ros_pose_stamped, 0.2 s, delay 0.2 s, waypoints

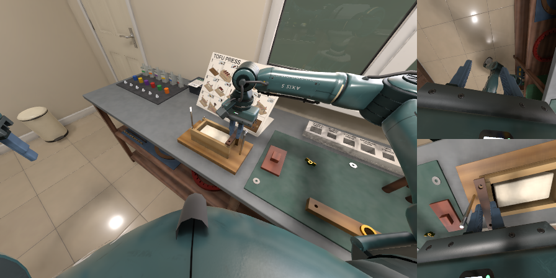R 474 -135 122, -1 0 -100, 63 77 0, 17. L 328 429 218, -1 -1 -100, 42 -91 0, 60. Base. Camera 110 -6 482, 69 -6 -72, -8 -100 0
right_pose: {position: {x: 0.4739, y: -0.1348, z: 0.1220}, orientation: {x: -0.336, y: -0.942, z: 0.000, w: 0.003}}
right_gripper: {position: 0.0168}
left_pose: {position: {x: 0.3284, y: 0.4291, z: 0.2180}, orientation: {x: 0.976, y: 0.217, z: -0.003, w: 0.003}}
left_gripper: {position: 0.0596}
base: {forward: 0.0000, left: 0.0000, turn_left: 0.000}

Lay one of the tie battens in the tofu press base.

right_pose: {position: {x: 0.4739, y: -0.1348, z: 0.1120}, orientation: {x: -0.336, y: -0.942, z: -0.002, w: 0.004}}
right_gripper: {position: 0.0005}
left_pose: {position: {x: 0.3286, y: 0.4281, z: 0.2179}, orientation: {x: 0.976, y: 0.216, z: -0.005, w: 0.002}}
base: {forward: 0.0002, left: 0.0003, turn_left: 0.000}
